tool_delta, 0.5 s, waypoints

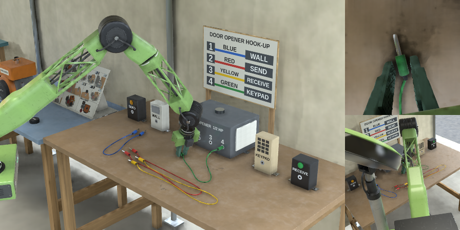R 16 1078 2180, -18 93 33, 88 0 48, 24. Base. Camera 1880, -1 38 93, 100 2 0

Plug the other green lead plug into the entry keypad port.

R499500502500500500476 B500500500
